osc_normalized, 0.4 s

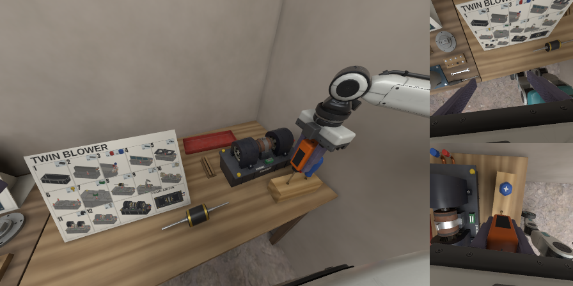R 383 -377 195, 0 0 -100, -100 -2 0, 42. L 329 320 388, 0 0 -100, 0 -100 0, 128. Base. Camera 151 -21 564, 72 -19 -67, -25 -97 0

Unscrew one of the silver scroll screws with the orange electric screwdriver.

[-0.002, 0.000, 0.148, 0.000, 0.000, 0.000, 0.50, 0.000, 0.000, 0.000, 0.000, 0.000, 0.000, -1.00, 0.000, 0.000, 0.000]
